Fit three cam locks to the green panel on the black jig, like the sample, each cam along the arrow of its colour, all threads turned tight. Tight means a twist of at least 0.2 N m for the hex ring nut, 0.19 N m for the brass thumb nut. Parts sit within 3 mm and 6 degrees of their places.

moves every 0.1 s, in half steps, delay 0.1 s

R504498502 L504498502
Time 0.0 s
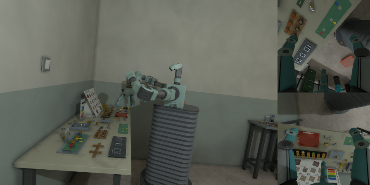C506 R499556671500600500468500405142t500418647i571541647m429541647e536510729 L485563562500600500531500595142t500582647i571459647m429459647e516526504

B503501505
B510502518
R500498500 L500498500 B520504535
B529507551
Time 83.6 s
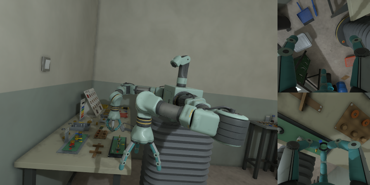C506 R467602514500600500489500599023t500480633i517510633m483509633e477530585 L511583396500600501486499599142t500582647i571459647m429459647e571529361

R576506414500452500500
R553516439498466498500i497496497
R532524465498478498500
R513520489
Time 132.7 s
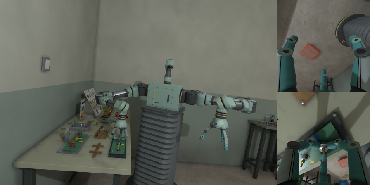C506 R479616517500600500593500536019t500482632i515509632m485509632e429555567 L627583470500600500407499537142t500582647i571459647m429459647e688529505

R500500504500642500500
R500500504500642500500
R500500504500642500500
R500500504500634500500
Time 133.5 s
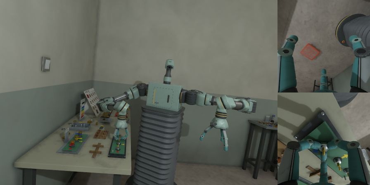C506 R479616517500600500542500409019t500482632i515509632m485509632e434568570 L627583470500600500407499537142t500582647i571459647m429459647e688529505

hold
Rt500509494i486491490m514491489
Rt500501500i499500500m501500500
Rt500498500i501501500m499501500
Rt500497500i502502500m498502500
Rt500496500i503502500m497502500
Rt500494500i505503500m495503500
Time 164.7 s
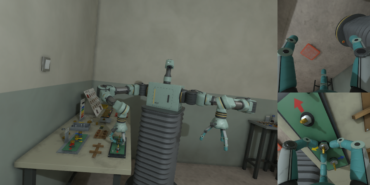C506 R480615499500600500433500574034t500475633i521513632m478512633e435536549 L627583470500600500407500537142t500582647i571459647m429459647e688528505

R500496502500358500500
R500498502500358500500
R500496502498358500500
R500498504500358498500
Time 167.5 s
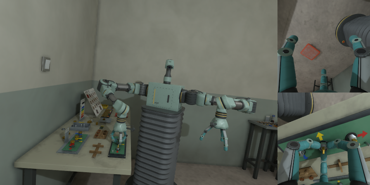C506 R480615498500600500423500437019t500482632i515509632m485509632e437526546 L627583470500600500407499537142t500582647i571459647m429459647e688528505

R500500504500638502500t500518487i477487479m524486478
R502500504500638502500t500519486i476486477m525485476
R502500502500638502500
R502500502498636500500
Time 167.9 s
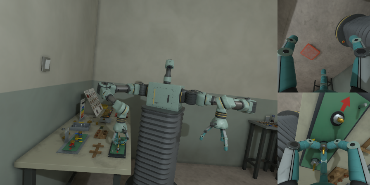C506 R480615498500600500401500516019t500482632i515509632m485509632e436532548 L627583470500600500407499537142t500582647i571459647m429459647e688528505

R500498502498636500500
R500498502498638500500
R500500502500638500500
R500500502500638500500
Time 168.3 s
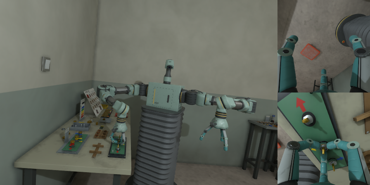C506 R480615498500600500446500584019t500482632i515509632m485509632e435538550 L627583470500600500407500537142t500582647i571459647m429459647e688528505

R500500502500636500500
R500500502500638502500
R500500502500638500500
R500500502500638500500
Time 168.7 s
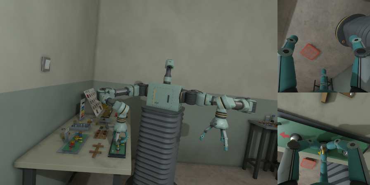C506 R480615499500600500526500596019t500482632i515509632m485509632e435544551 L627583470500600500407499537142t500582647i571459647m429459647e688529505

R500500502500636500500
R500500502500636500500
R500500502500636500500
R498500502500638500500
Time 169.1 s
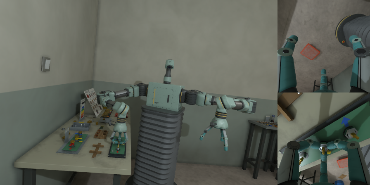C506 R480615499500600500590500545019t500482632i515509632m485509632e435551553 L627583470500600500407499537142t500582647i571459647m429459647e688529505

R498500502500638500500
R498500502500638500500
R500500502500636500500
R500500502500636500500
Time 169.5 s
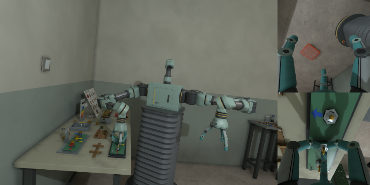C506 R480615498500600500593500463019t500482632i515509632m485509632e437558554 L627583470500600500407499537142t500582647i571459647m429459647e688529505

R500500502500636500500i476487478m526486476
R500500502500604500500
R500500502500558500500
hold
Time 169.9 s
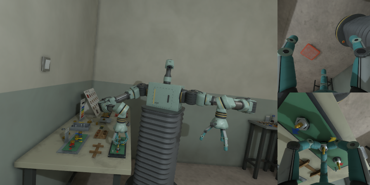C506 R480615498500600500538500407019t500482632i515509632m485509632e440565555 L627583470500600500407499537142t500582647i571459647m429459647e688529505

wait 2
Rt500513491i483491487m518490486
Rt500503498i495497497m505497497
Rt500499500i501500500m499500500
Rt500497500i502501500m498501500
Rt500496500i503502500m497502500
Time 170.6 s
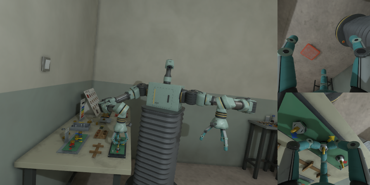C506 R480615498500600500529500404021t500481632i516509632m484510632e440566555 L627583470500600500407499537142t500582647i571459647m429459647e688529505

Rt500495500i505503500m495503500
Rt500495500i506503500m495503500
Rt500497500i504502500
Rm499501500
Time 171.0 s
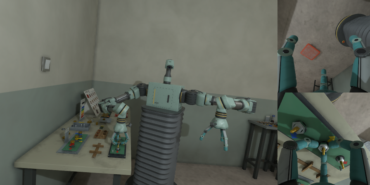C506 R480616498500600500530500405032t500475632i521512632m479512632e440566555 L627583470500600500407499537142t500582647i571459647m429459647e688529505

hold
R498496504500486500500
R498496502500442500500
R498494502500396500500
R500496502498366498500e481446492
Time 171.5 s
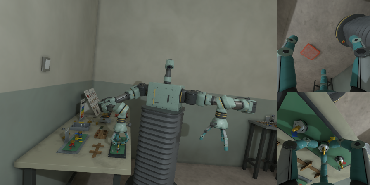C506 R480615498500600500548501412034t500475632i522513632m479513632e439563555 L627583470500600500407499537142t500582647i571459647m429459647e688529505

R500496502500358498500
R500498504500358498500
R500498502500358500500
R500498502500358500500
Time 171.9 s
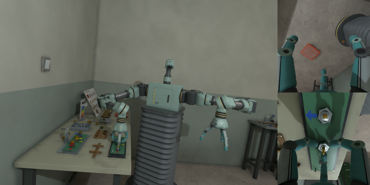C506 R480615498500600500595500469034t500475632i522513632m479513632e437556554 L627583470500600500407500537142t500582647i571459647m429459647e688529505

R500498502500356500500
R500496504500356498500
R500498504500356498500
R498498502500356500500
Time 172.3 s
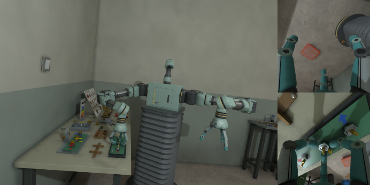C506 R480615498500600500585500553034t500475632i522513632m479513632e435548552 L627583470500600500407499537142t500582647i571459647m429459647e688529505

R498498502500356500500
R500496502500356500500
R500496502500358498500
R500498502500360498500
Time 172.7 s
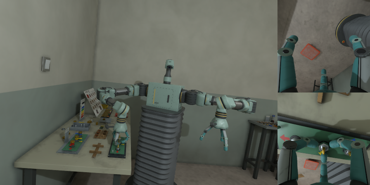C506 R480615498500600500502500600034t500475632i522513632m479513632e435539550 L627583470500600500407500537142t500582647i571459647m429459647e688529505

R500498502500362500500e501476494
R500498504500360500500
R500498504500358500500
R498498502500356498500
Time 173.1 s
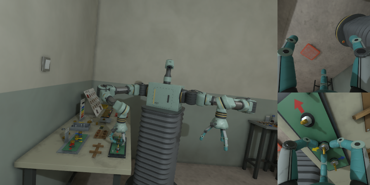C506 R480615498500600500433500574034t500475632i522513632m479513632e435536549 L627583470500600500407500537142t500582647i571459647m429459647e688529505

R498498502500356498500
R500498502500356498500
R500498502500356500500
R500498502498356500500
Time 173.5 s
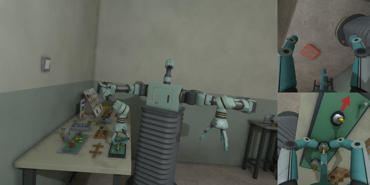C506 R480615498500600500401500484034t500475632i522513632m479513632e437529546 L627583470500600500407500537142t500582647i571459647m429459647e688529505

R500498502500356500500
R500498504500356498500
R500498502500356500500
R498498504500358500500
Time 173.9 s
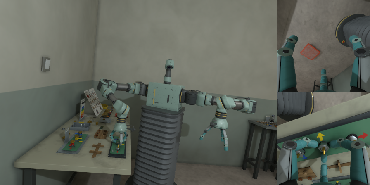C506 R480615498500600500440500420034t500475632i522513632m479513632e438524545 L627583470500600500407500537142t500582647i571459647m429459647e688529505

R500498502500368500500
R500498502500410500500
hold
hold
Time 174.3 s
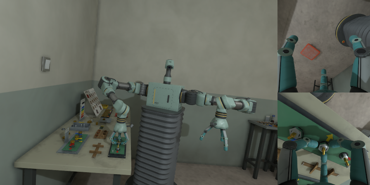C506 R480616498500600500518500402034t500475632i522513632m479513632e440520543 L627583470500600500407499537142t500582647i571459647m429459647e688529505

hold
R498496504500500500500t500501500
Rt500506500i496498500m503497500
hold
Ri496498500m504497500
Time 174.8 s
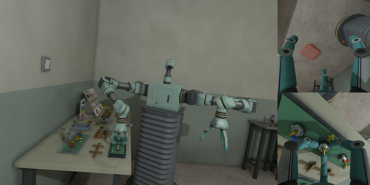C506 R480615498500600500520500402030t500478632i520512632m480512632e439520543 L627583470500600500407499537142t500582647i571459647m429459647e688529505

R500498504500508500500t500503500i496498500m504498500
R500498504500548500500i496498500m504498500
R500498504500596500500t500503500i496498500m504498500
R500498502500632500500t500502498i495497497m505497497
